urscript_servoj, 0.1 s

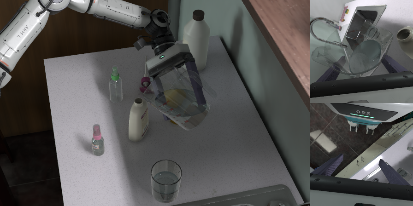R joints 149 8 -100 83 -32 97 -106, 305 17 1233, 0 0 -100, 0 100 0, 128. L joints 7 116 -51 70 20 67 -163, 424 605 1051, 72 -48 -49, -65 -24 -72, 115. Torso joints 347. Camera 903 -213 2063, -40 56 -72, 80 60 2
servoj([2.6056, 0.1384, -1.7454, 1.4508, -0.5565, 1.6991, -1.8560]) # right
rq_move(0) # right
servoj([0.1283, 2.0283, -0.8871, 1.2244, 0.3440, 1.1776, -2.8466]) # left
rq_move(25) # left
set_torso([0.347])

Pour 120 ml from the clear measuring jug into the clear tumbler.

servoj([2.6068, 0.1408, -1.7450, 1.4530, -0.5564, 1.6991, -1.8554]) # right
servoj([0.2995, 2.0185, -1.0065, 1.3033, 0.3372, 1.1134, -2.9439]) # left
rq_move(45) # left
